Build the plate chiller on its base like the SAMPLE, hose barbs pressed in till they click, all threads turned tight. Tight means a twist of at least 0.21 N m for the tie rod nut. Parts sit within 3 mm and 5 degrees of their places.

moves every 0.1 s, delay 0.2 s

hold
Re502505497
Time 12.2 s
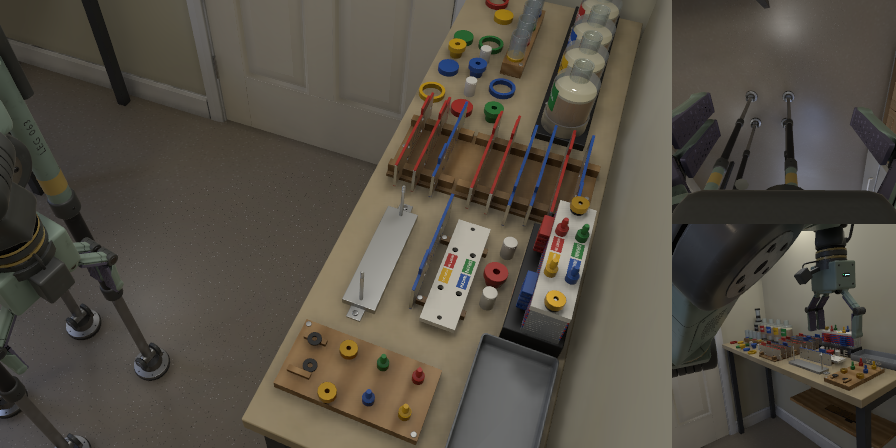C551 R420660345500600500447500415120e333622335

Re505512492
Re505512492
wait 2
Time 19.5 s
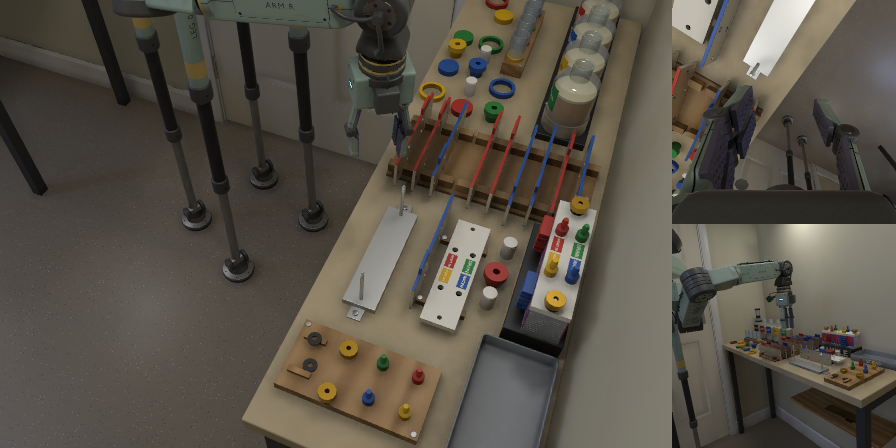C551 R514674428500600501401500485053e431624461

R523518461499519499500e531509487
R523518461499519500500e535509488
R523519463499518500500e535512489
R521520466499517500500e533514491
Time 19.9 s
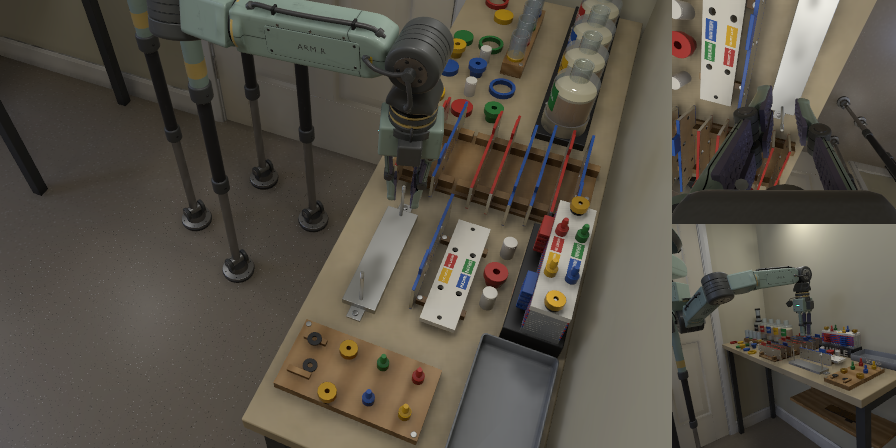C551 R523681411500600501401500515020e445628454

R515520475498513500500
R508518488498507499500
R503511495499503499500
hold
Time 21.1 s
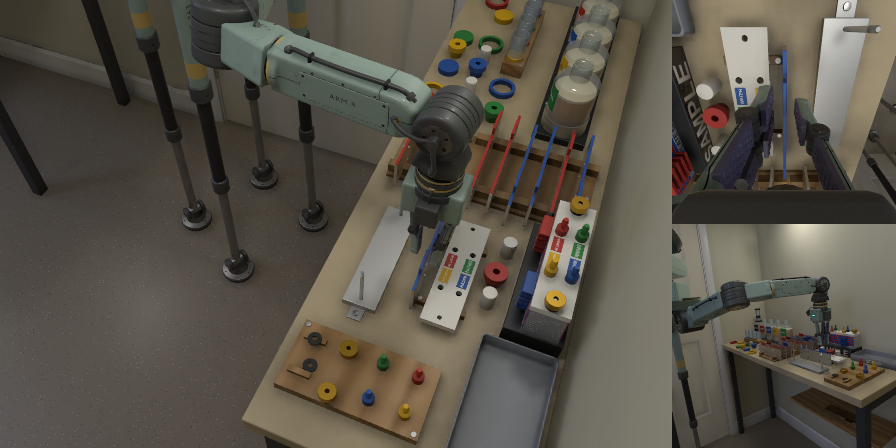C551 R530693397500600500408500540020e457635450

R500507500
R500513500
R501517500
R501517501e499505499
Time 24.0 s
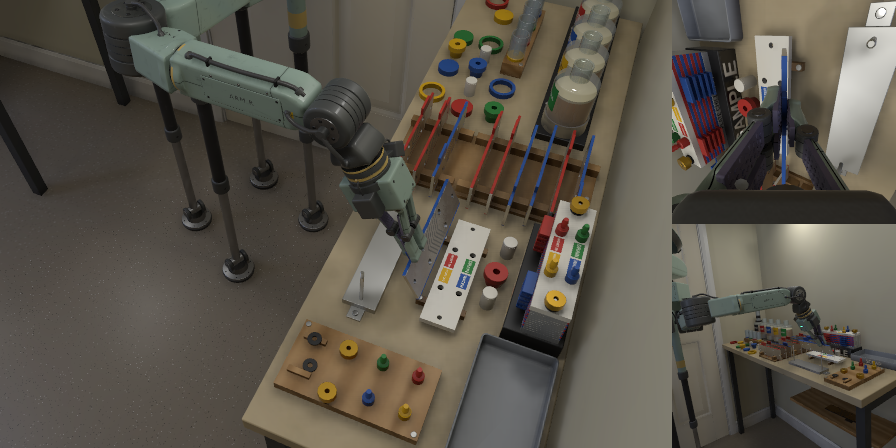C551 R523692397549585478422553534004e422645459

R474498504489499473500e460568544
R475501505489499473500e473576547
R477503505490500473500e488582548
R478504505489500473500e504586549
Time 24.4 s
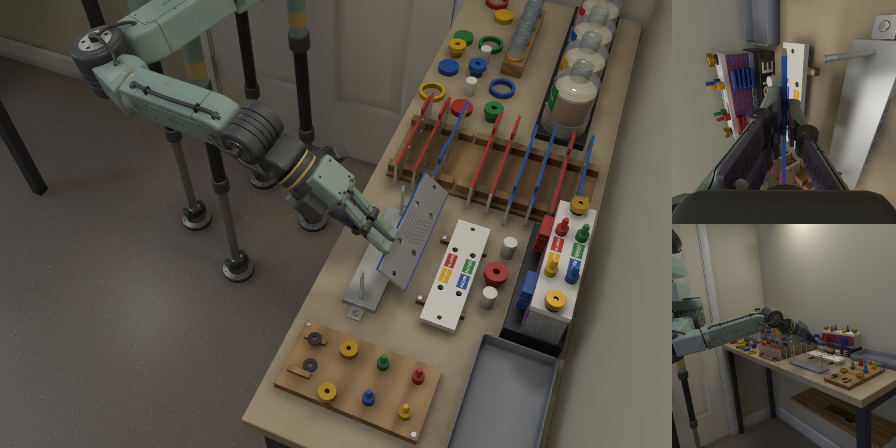C551 R512691399578552466452585521004e400670477

R481506505489500475500
R487507503491500479500
R493508502494500484500
R497511501497500491500
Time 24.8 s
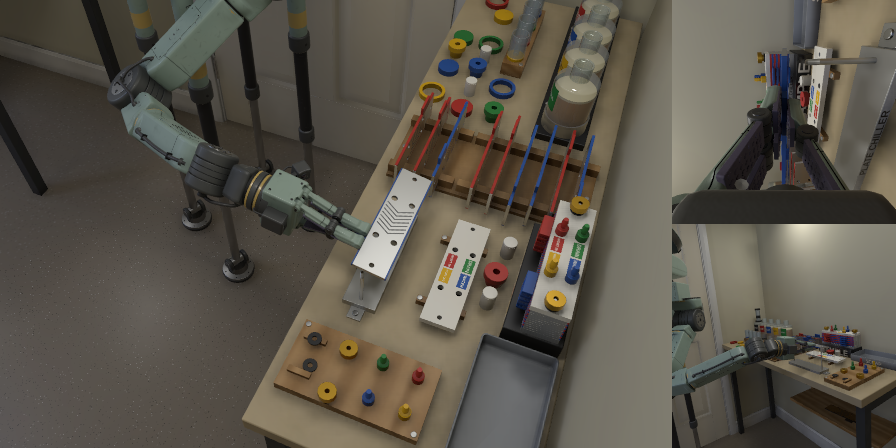C551 R503693401591513460488599505004e401707498

R499512501499499496500
R500508500
R501503500500500500500
hold
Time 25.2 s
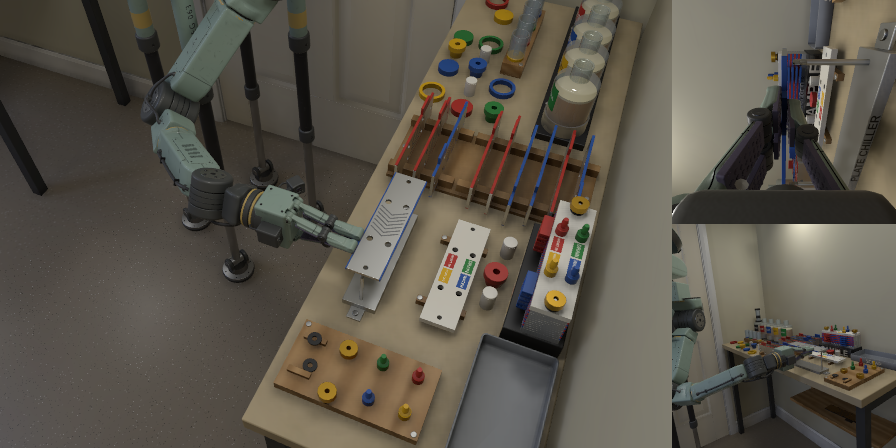C551 R501697401592499460501600500004e411722506

hold
R499501502
R498502504
R498503504
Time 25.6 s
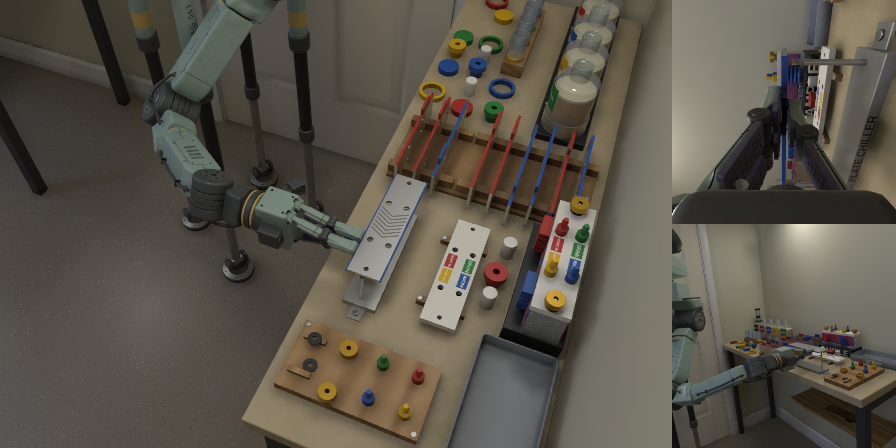C551 R502698401591500460500600500004e411723506

R499504502
hold
R500503500
hold
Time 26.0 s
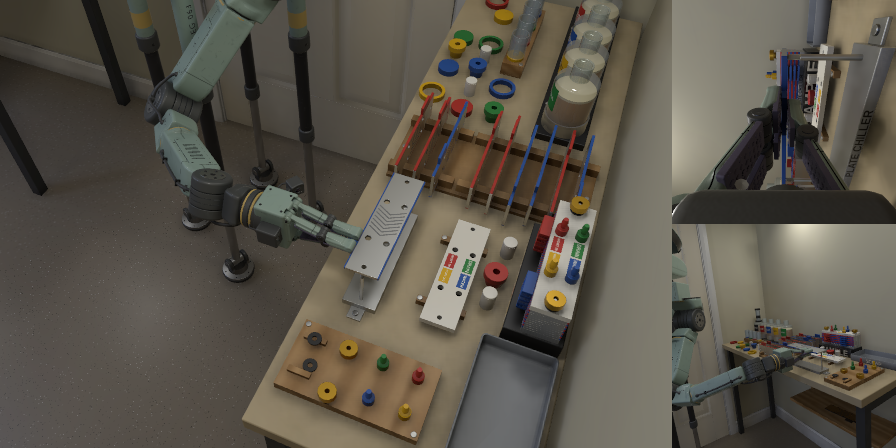C551 R501698403591499460501600499004e412724508

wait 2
R501502500
hold
R501502501
Re495496500
R500503501
R499502501
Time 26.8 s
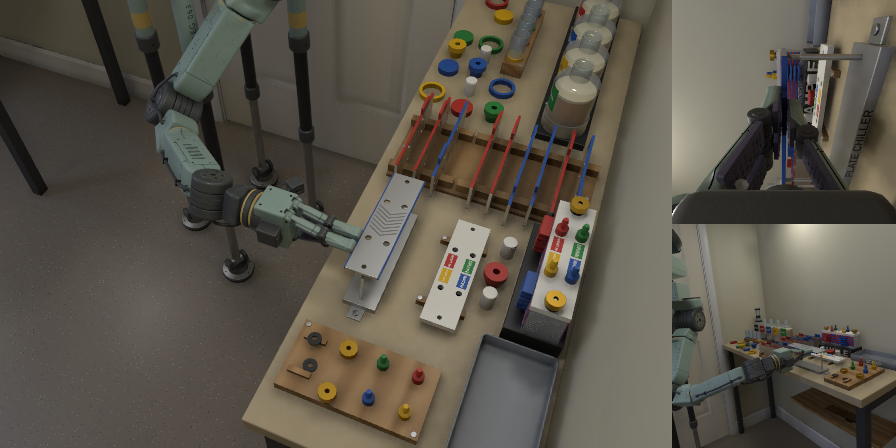C551 R501698403591498459501600499004e412724508

R498502500
R499502499
R499502498
R500502497
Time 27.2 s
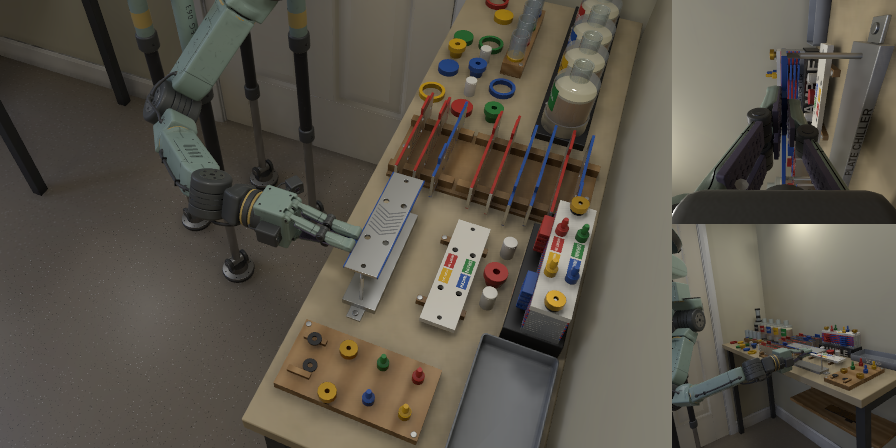C551 R501699403592498460501600500004e411724508

R501502498
hold
R501502500
hold
hold
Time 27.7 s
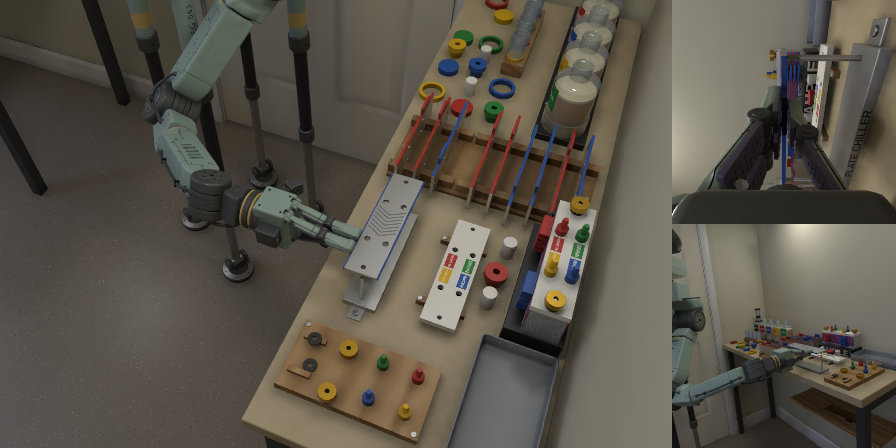C551 R501698403591499460501600500004e411724508

R502502500
hold
R502502501
hold
R500502502
R499502502
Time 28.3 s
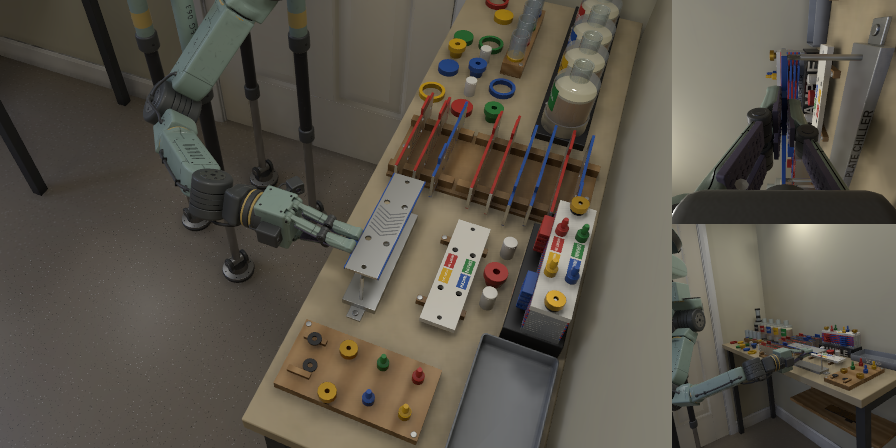C551 R501698403591499459501600500004e411724508

R498502500
hold
R499502498
R499502497
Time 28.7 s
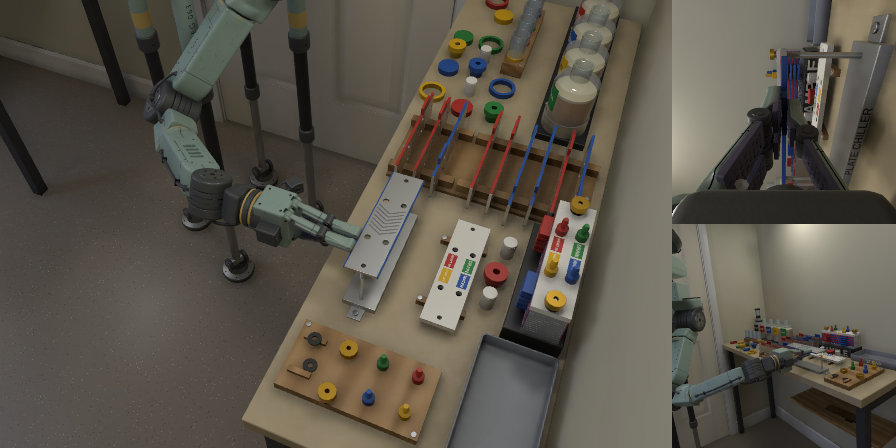C551 R501699403592498460501600499004e411724508

R500502497
R502502498
R502502499501500501500
R501502501
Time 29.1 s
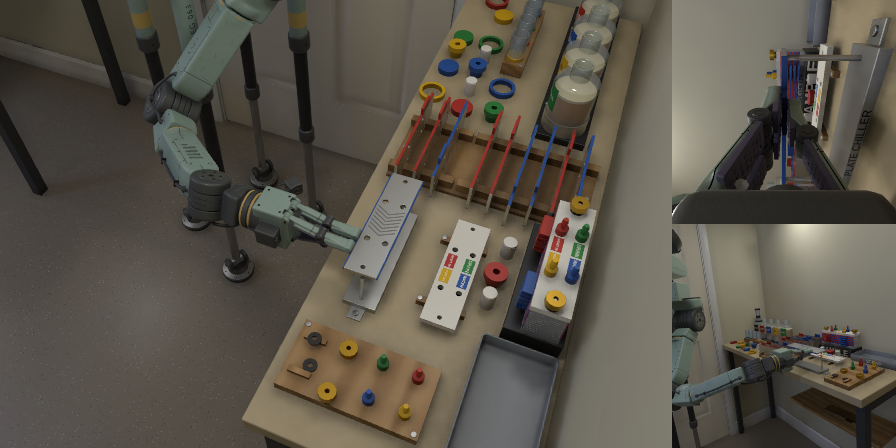C551 R501698403592499460501600500004e411724508

hold
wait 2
R502502500
R503502499
R502502500
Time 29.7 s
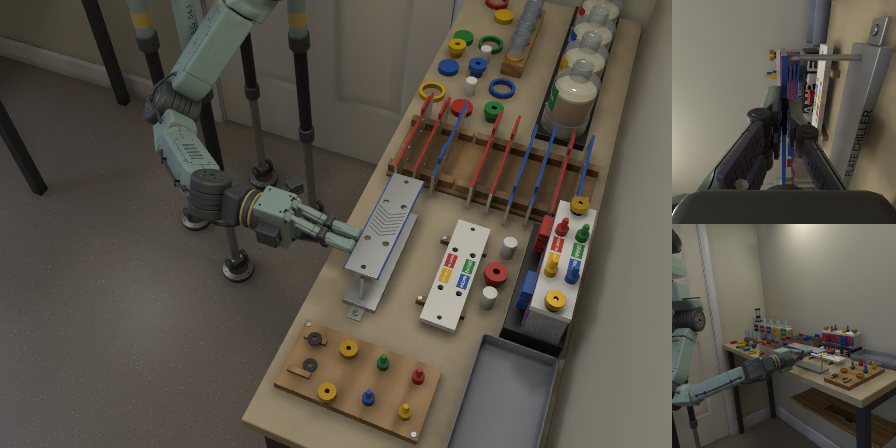C551 R501698403591499460501600500004e411724508

R501502502
R499502503
R498502502
R497502500
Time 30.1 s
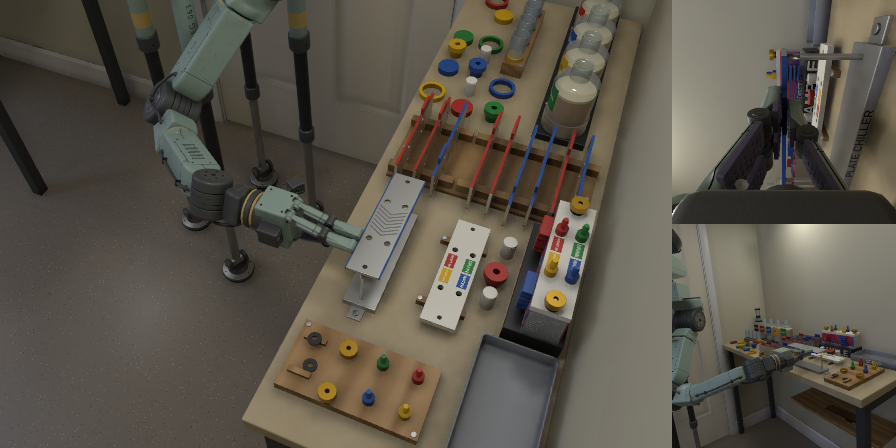C551 R501698403591499460501600500004e411724508

R497502498
R498502497
R500502497
R501502497
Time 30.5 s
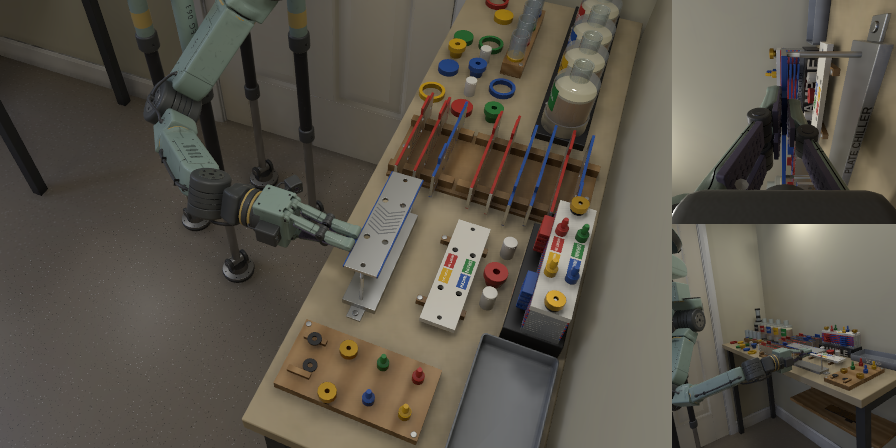C551 R500698403592499460501600500004e411724508

R502502497
R502502499
R501502501
hold
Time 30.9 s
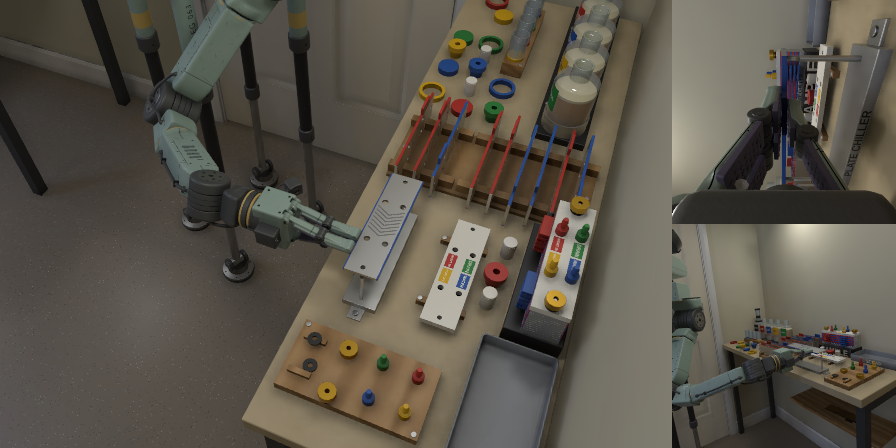C551 R501698402592499460501600500004e411724507

hold
hold
R500499500
R500497499
R499497497500499501500
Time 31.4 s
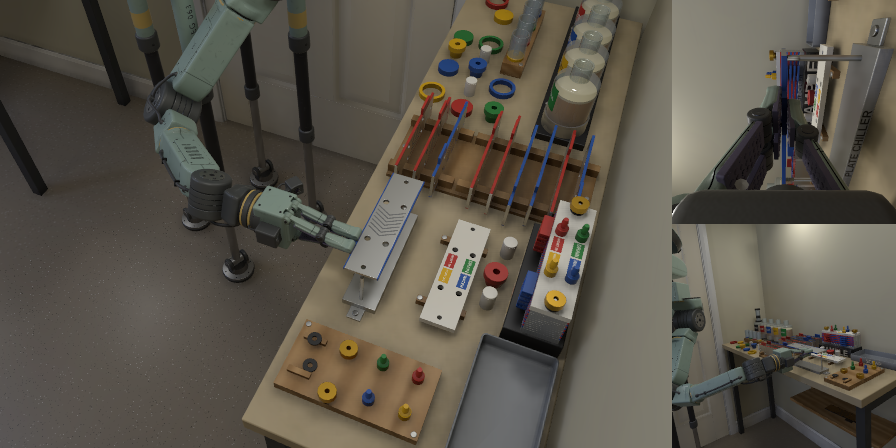C551 R501698403591499460501600500004e411724508

R497500496
R498502497
R500503499
hold
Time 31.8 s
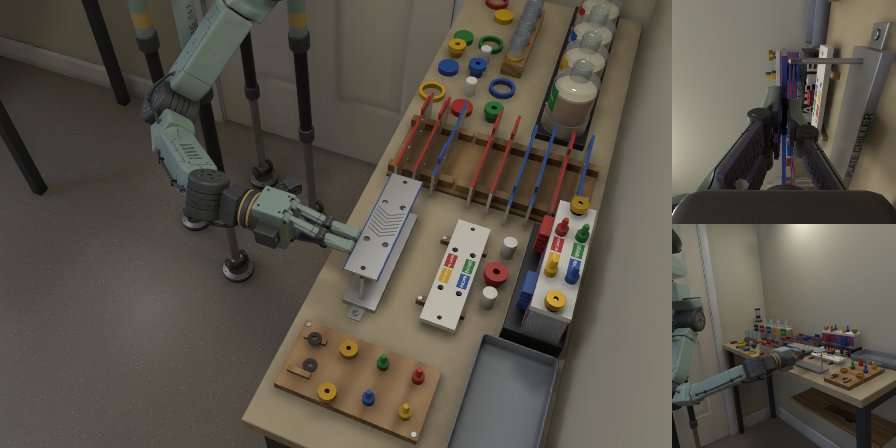C551 R500698402592500461500600500004e411723506

R500501500
hold
hold
R500507500501500501500e498498501
R500515500502500503500e496497501
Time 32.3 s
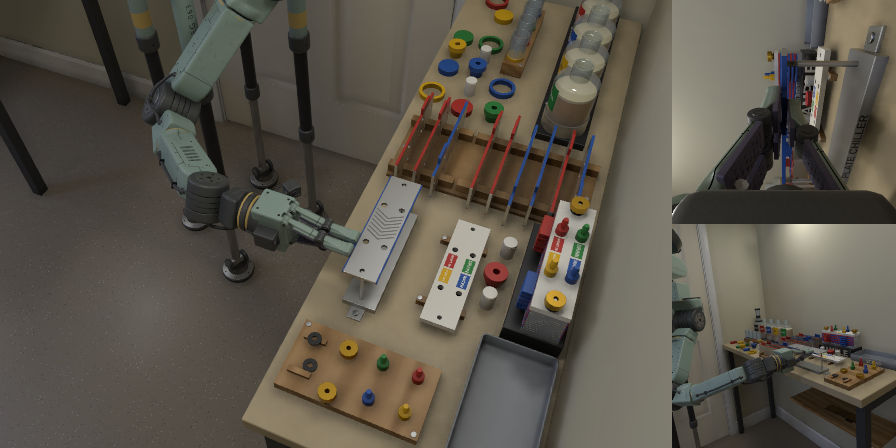C551 R500699401592500461500600500004e411723506

R500521499503500507500e491492499
R500525499505500511500
R500523500504500509500
R500518500502500505500
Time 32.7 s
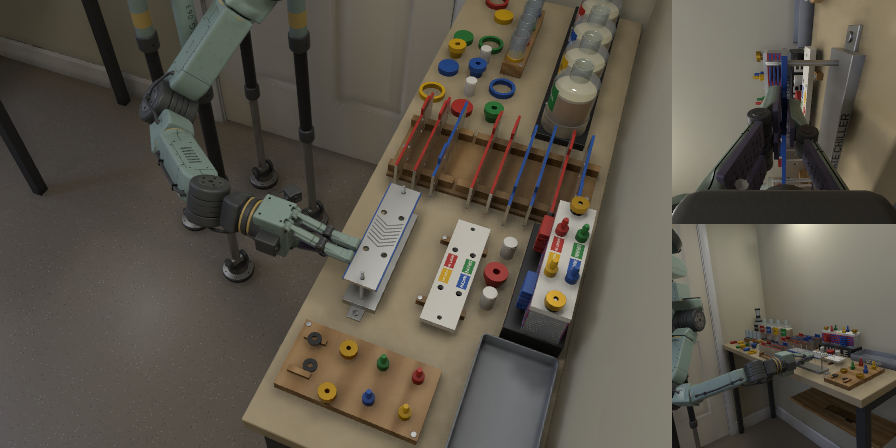C551 R500705401592506461494600503004e409721506

R500512500501500503500
R500506500501500502510
R500502500500500500507
hold
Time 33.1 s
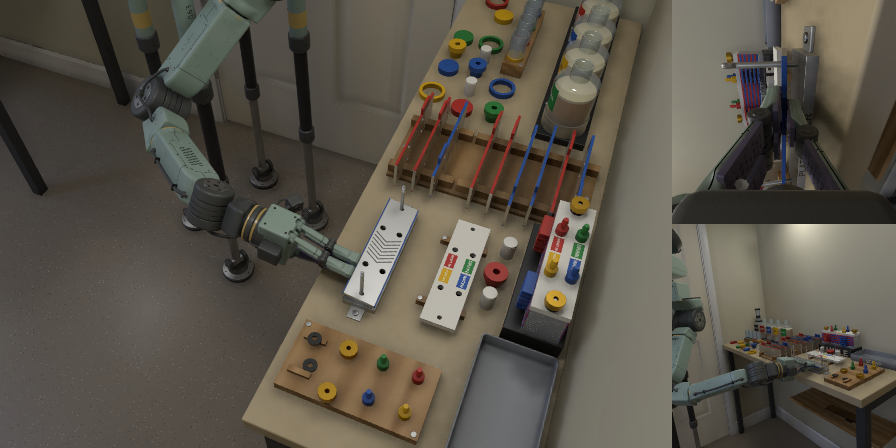C551 R500713401591517461485599507004e407719505

R500500500500500500500
R498500501
R491498504
R485494509500500501507
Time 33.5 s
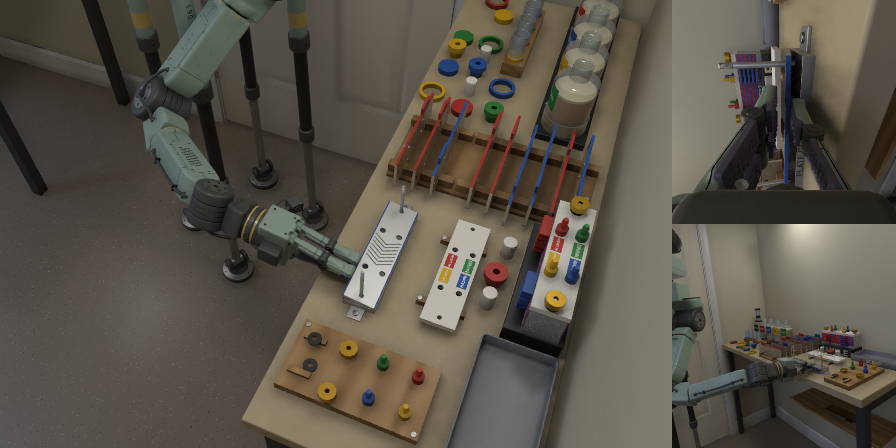C551 R500713401591517461484599507013e407719506

R491489518503500507500e477479508
R501486528506500513500e465459501
R511484538507500517500
R518483545508500519500
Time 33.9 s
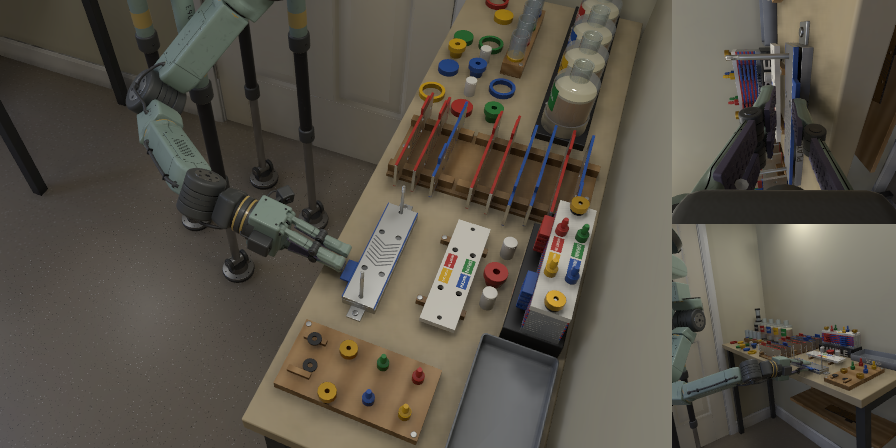C551 R496711406590522461480598509018e402715509

R521482547509500519500
R522482547509499519500
R521483545509499519500e497438467
R523482546509500520500
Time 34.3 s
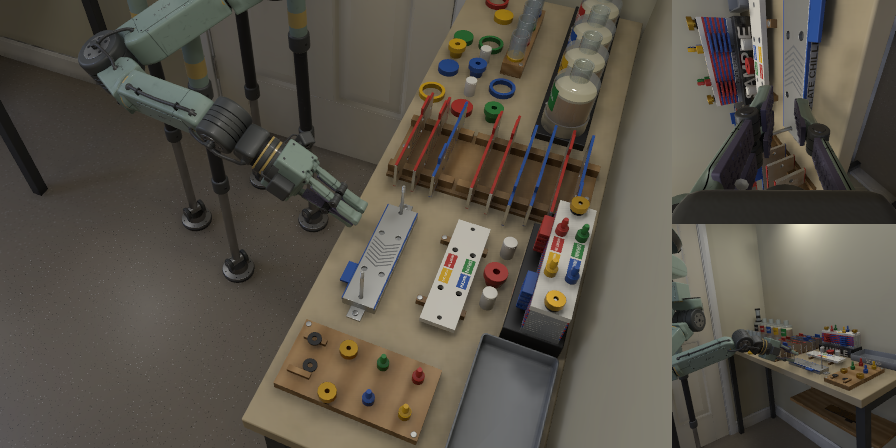C551 R503703424579550465454587520020e388689504

R523484545508500519500
R525487547509500519500e530438453
R526491546509500519500e540440452
R528494546509500519500e554445451
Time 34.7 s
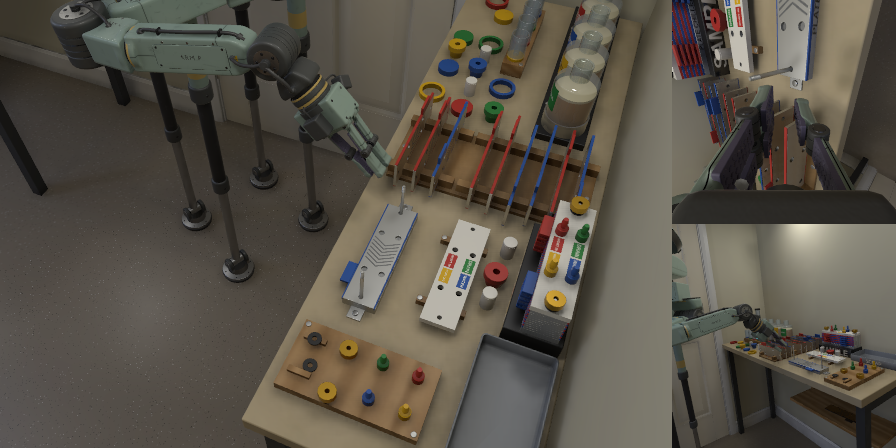C551 R513696444561575473431566529020e391662488

R530497547509500519500e565449454
R530498546509500519500e575452461
R529499547509500521500e583462465
R527501543509500520500e584487469
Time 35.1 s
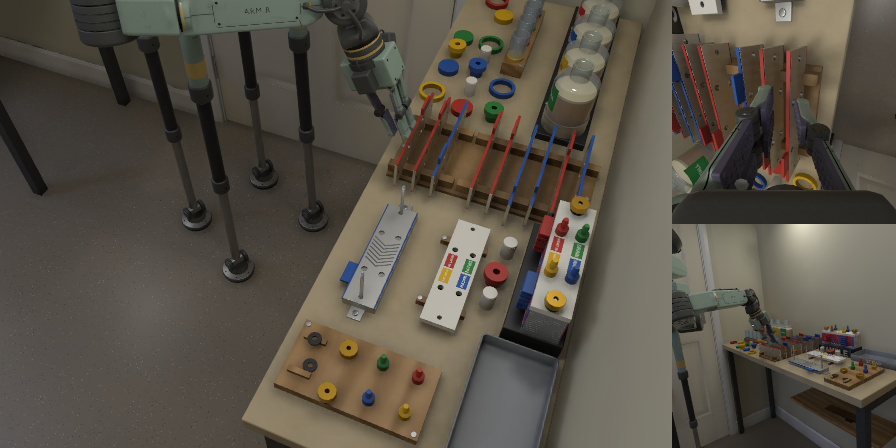C551 R525693464536592484416539537020e413637467

R522506536508499518500e573500477
R516512525506499514500
R508517513503500507500
R502519504
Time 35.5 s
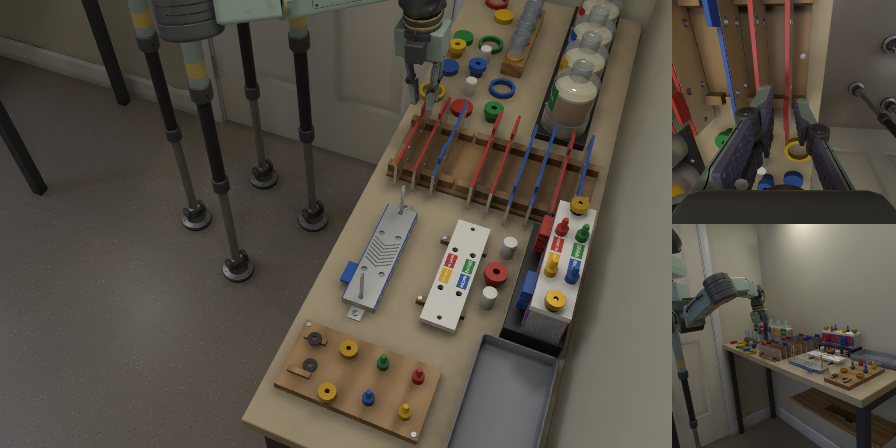C551 R537694483507600497409507540020e448628453

R500513500
hold
hold
hold
